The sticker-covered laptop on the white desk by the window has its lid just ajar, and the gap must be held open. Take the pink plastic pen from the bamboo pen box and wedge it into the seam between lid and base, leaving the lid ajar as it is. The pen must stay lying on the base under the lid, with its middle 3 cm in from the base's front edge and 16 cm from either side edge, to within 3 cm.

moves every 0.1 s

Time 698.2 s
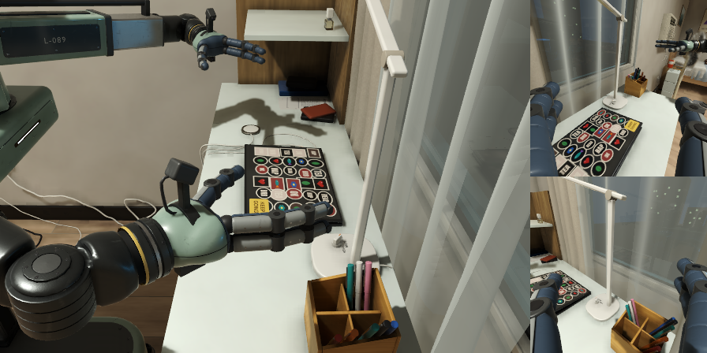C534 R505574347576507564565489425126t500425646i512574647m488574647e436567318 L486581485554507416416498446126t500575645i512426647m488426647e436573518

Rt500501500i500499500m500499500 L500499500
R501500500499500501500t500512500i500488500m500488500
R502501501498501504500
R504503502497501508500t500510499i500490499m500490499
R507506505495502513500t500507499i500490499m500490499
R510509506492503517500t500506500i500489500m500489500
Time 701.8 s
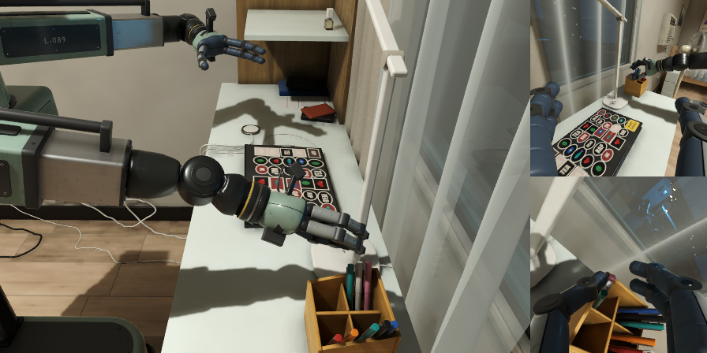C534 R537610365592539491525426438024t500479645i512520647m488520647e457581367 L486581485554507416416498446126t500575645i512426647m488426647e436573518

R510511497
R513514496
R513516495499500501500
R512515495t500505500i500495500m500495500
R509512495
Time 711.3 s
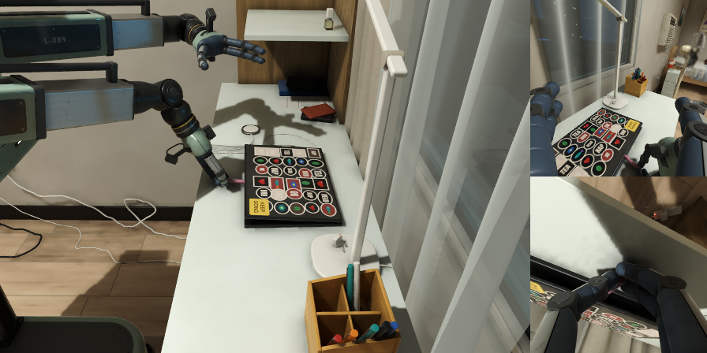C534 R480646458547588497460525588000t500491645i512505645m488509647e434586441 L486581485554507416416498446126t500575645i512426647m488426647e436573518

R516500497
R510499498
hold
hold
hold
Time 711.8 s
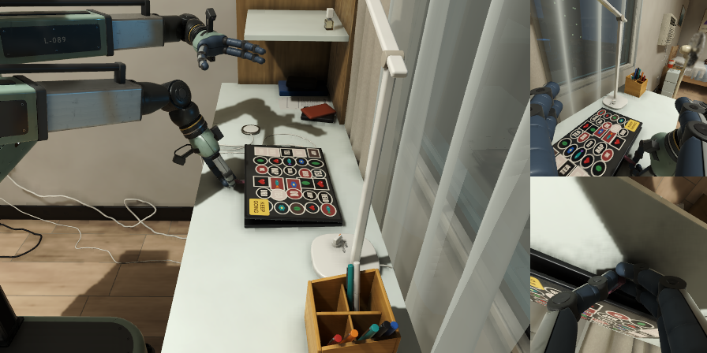C534 R483646458547588497459525588000t500491645i512505645m488509647e439586441 L486581485554507416416498446126t500575645i512426647m488426647e436573518

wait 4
R500499499
hold
hold
Rt500502499m500497499
Rt500501500m500499500
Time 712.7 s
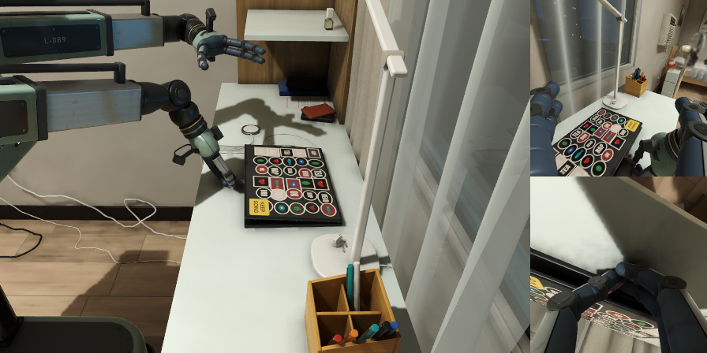C534 R483646458547588497459525588000t500491645i512505645m488510647e438586441 L486581485554507416416498446126t500575645i512426647m488426647e436573518

Rt500498500i500502500m500502500
Rt500496500i500505500m500504500
Rt500491500i500509501m500508500
Ri500509501m500507500
Ri500508501
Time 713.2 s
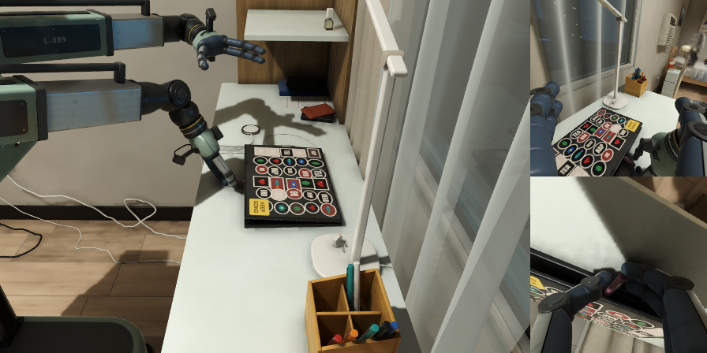C534 R483646458547588497459525588015t500482646i512512645m488517647e438586441 L486581485554507416416498446126t500575645i512426647m488426647e436573518

Rt500498500i500508502m500501500
Ri500508502
hold
R498498500i500508503
R496495500i500508503
R490486500500501500500t500489500i500521502m500512500
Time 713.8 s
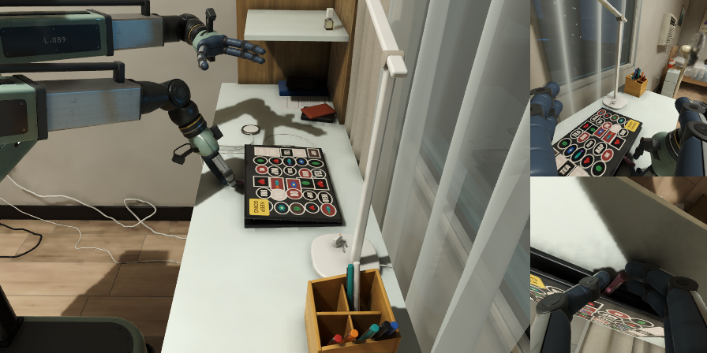C534 R483645458547588497459525588018t500481646i512517646m488517647e438586441 L486581485554507416416498446126t500575645i512426647m488426647e436573518

R483475499t500485500i500527500m500516500
R474463497i500517499
R465454494i500503499
R462452493t500497500i500496500
R467458493i500495500
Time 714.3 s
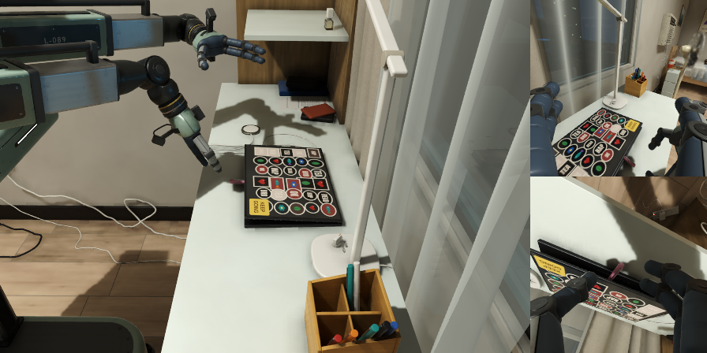C534 R472631457547588497460525588051t500466646i512536647m488533647e428573439 L486581485554507416416498446126t500575645i512426647m488426647e436573518

R477471495
R488485497
hold
hold
hold
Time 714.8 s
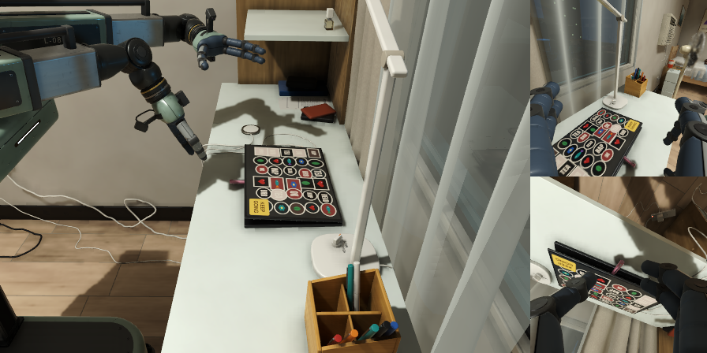C534 R466624456547588497460525588050t500466646i512533647m488533647e422567437 L486581485554507416416498446126t500575645i512426647m488426647e436573518

R500499499
hold
hold
hold
hold
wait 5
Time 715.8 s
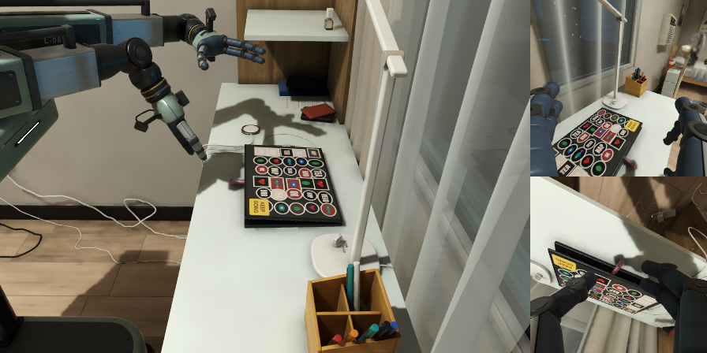C534 R466624455547588497460525588050t500466646i512533647m488533647e422567437 L486581485554507416416498446126t500575645i512426647m488426647e436573518

hold
hold
hold
hold
hold
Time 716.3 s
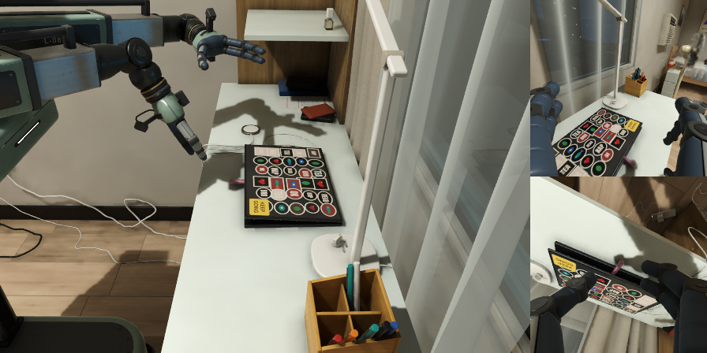C534 R466624455547588497460525588050t500466646i512533647m488533647e422567437 L486581485554507416416498446126t500575645i512426647m488426647e436573518

done
